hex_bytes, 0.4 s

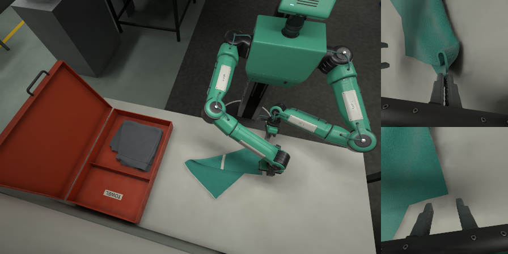R 363 1072 261, -3 100 0, 98 3 -20, 42. L 404 1089 438, -16 82 -55, 21 57 79, 4. Base. Camera 1944, -3 89 45, 100 4 0

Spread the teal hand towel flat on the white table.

8657DB9C99068087339E7800800800800800800FFF800800800
